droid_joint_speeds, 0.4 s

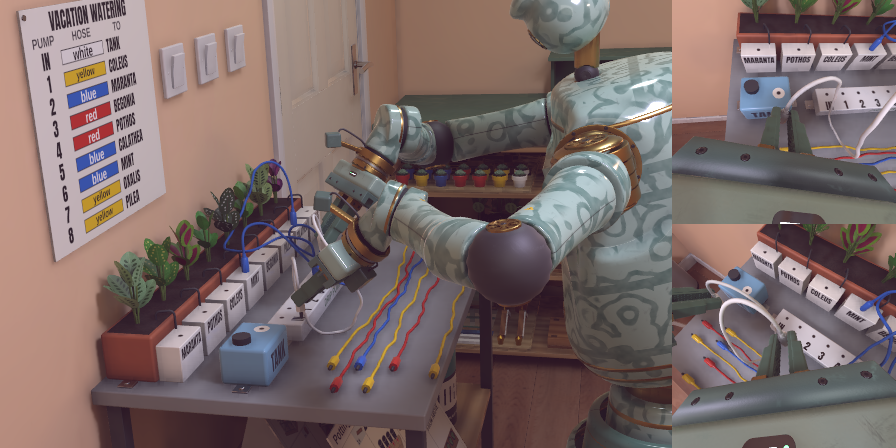R joints 92 5 -72 103 79 -101 -107, 536 120 158, 51 41 -76, 72 -69 11, 12. L joints 91 79 -83 138 60 -70 -105, 527 283 118, 74 -12 -66, -24 -96 -10, 12. Torso joints 193. Base. Camera 106 1557 632, 26 -92 -29, -96 -26 -6

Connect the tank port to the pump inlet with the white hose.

[-0.44, 0.03, -0.16, -0.02, -0.96, 0.51, 0.20, 1.00, -0.14, 0.03, 0.00, 0.08, -0.47, 0.07, 0.53, 1.00, 0.000, 0.000, 0.000, 0.000]
